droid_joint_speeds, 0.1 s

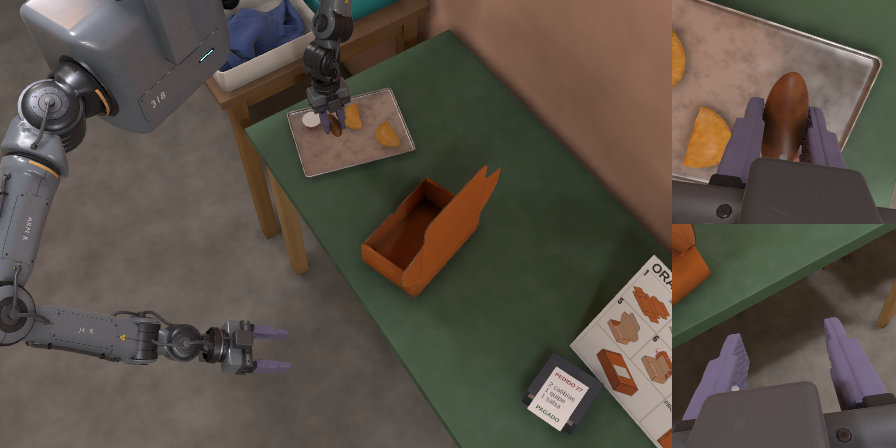R joints 67 65 -129 105 26 -1 64, 458 -234 189, 63 60 -50, 69 -72 0, 60. L joints 15 85 -89 129 -9 -38 65, 152 337 111, 15 -9 -98, -53 -85 0, 31. Torso joints 587. Base. Camera 980 -588 1618, -36 39 -85, 80 60 -7

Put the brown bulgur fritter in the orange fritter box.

[-0.01, -0.02, 0.01, -0.01, 0.01, -0.01, 0.00, 0.36, 0.01, 0.02, 0.01, 0.00, -0.02, 0.00, 0.01, 0.68, 0.001, 0.000, 0.000, 0.00]
